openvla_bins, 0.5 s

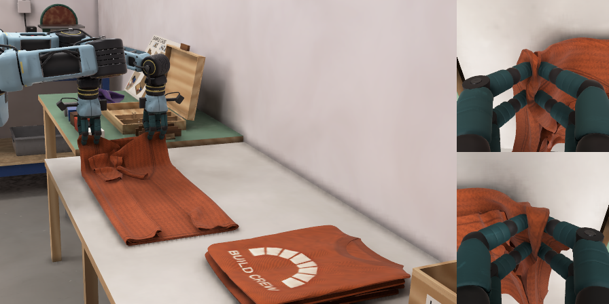R -417 -36 1892, -5 94 34, -38 -33 86, 1, tips 18 -10 128, 19 8 128, -19 8 128, -19 -8 129. L -229 -52 1969, -5 94 34, 38 33 -86, 1, tips 19 11 128, 19 -6 127, -19 -8 128, -19 8 128. Base. Camera 599, 3 -96 -28

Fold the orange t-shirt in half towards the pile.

142 96 87 135 128 131 0 128 128 128 128 128 128 128 128 128 128 128 128 142 95 86 135 127 132 0 128 128 128 128 128 128 128 128 128 128 128 128 128 128 128
